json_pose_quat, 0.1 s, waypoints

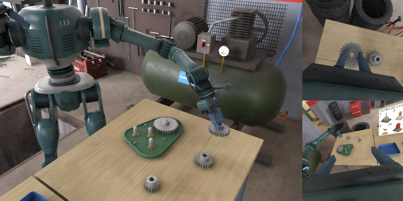R 357 -83 469, 47 72 -51, 79 -60 -11, 110. L 535 603 101, 42 32 -85, 62 -78 1, 33. Base. Camera 1238 142 671, -84 22 -50, 25 97 0
{"right": {"position": [0.357, -0.083, 0.469], "rotation": [0.265, -0.789, -0.361, -0.421], "gripper": 0.110}, "left": {"position": [0.535, 0.603, 0.101], "rotation": [0.085, -0.907, -0.319, -0.263], "gripper": 0.033}, "base": [0.000, 0.000, 0.000]}

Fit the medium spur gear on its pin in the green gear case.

{"right": {"position": [0.356, -0.084, 0.469]}, "left": {"position": [0.526, 0.582, 0.104], "rotation": [0.085, -0.906, -0.319, -0.265], "gripper": 0.000}}
